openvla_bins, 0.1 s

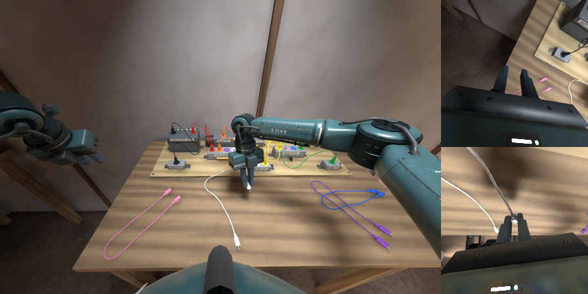R 97 125 523, 12 94 33, 93 -22 28, 13. L -383 39 439, -11 46 88, 97 -16 20, 26. Base. Head 0 38. Camera 511, 0 -79 -62

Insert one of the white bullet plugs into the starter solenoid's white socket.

126 117 135 141 123 131 1 128 128 128 128 128 128 61 128 128 128 128 128
